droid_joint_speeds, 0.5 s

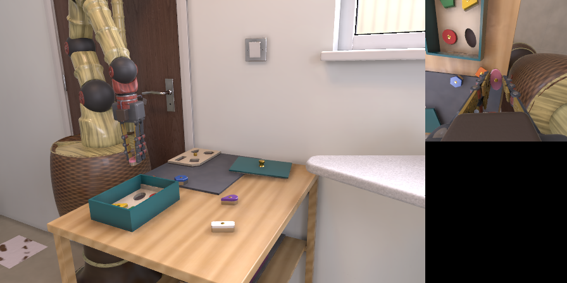R joints 17 -35 51 123 3 42 55, 293 -69 109, 0 4 -100, -96 -28 -1, 30. Torso joints 111. Camera 1128 -768 436, -57 78 -27, 81 58 -3

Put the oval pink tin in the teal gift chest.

[0.16, 0.44, 0.00, -0.49, -0.08, 0.02, -0.41, 0.81, 0.000]
